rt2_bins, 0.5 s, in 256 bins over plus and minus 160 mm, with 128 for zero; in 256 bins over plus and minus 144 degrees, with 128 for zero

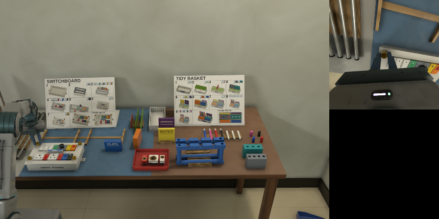R -47 546 73, 0 0 -100, 95 31 0, 19. Base. Camera 727 -669 1064, -6 84 -54, 100 6 -2

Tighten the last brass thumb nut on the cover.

0 128 127 128 128 129 71 255 128 128 128
